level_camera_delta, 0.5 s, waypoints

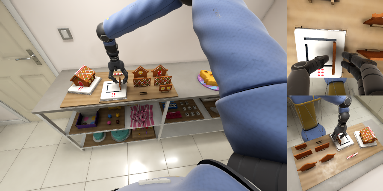R -184 517 666, 4 100 1, 99 -4 12, 36, tips 0 -30 176, 15 29 178, -15 29 178. Base. Camera 613, 0 72 70, 100 0 0

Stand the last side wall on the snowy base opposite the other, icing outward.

R557455494500526500502t500499500i500501500m500501500 B500500500
